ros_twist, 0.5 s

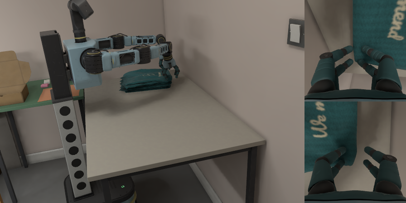R 616 72 72, 21 19 -96, 95 -27 15, 41, tips 18 -28 131, 19 28 131, -19 29 131, -19 -35 131. L 673 273 72, 17 3 -98, -95 27 -16, 18, tips 18 22 129, 19 -13 128, -19 -13 128, -19 13 128. Base. Camera -127 -1589 643, 31 87 -38, 93 -37 -9

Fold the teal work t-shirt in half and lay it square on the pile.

right_twist: {linear: {x: 0.007, y: -0.002, z: 0.006}, angular: {x: -0.02, y: -0.05, z: 0.00}}
right_gripper: {position: 0.041}
right_thumb: {thumb_x: 0.000, thumb_y: 0.000, thumb_z: 0.000}
right_index: {index_x: 0.000, index_y: 0.000, index_z: 0.000}
right_middle: {middle_x: 0.000, middle_y: 0.000, middle_z: 0.000}
right_ring: {ring_x: 0.000, ring_y: 0.010, ring_z: 0.000}
left_twist: {linear: {x: 0.006, y: -0.001, z: 0.006}, angular: {x: -0.01, y: -0.03, z: 0.00}}
left_gripper: {position: 0.029}
left_thumb: {thumb_x: 0.000, thumb_y: 0.008, thumb_z: 0.003}
left_index: {index_x: 0.000, index_y: -0.027, index_z: 0.004}
left_middle: {middle_x: 0.000, middle_y: -0.027, middle_z: 0.004}
left_ring: {ring_x: 0.000, ring_y: 0.025, ring_z: 0.004}
cmd_vel: {linear: {x: 0.000, y: 0.000}, angular: {z: 0.000}}
